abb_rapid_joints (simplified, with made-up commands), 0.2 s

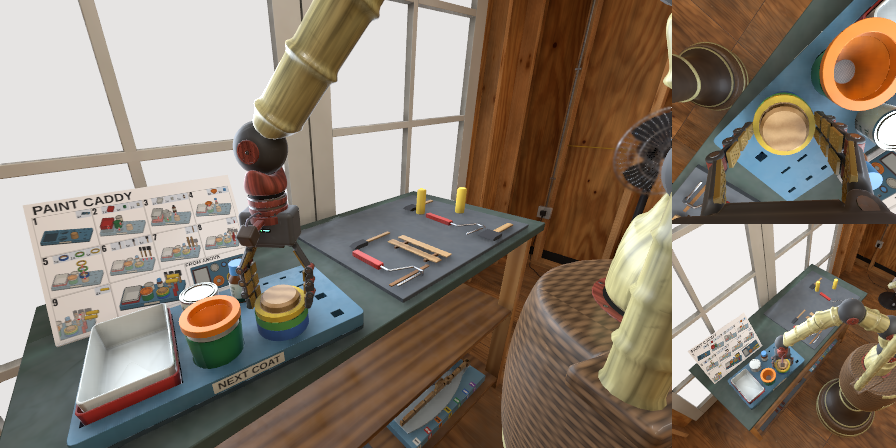R joints -59 21 30 89 0 39 84, 335 500 940, 0 0 -100, 42 91 0, 95. Torso joints 265. Base. Camera -153 516 1278, 89 -24 -38, -27 -96 -4
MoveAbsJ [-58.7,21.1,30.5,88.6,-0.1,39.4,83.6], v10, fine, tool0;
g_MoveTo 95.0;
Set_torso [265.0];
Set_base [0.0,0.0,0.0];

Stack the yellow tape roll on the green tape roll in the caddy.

MoveAbsJ [-58.6,21.1,30.5,88.6,0.2,39.4,83.1], v10, fine, tool0;
g_MoveTo 112.1;
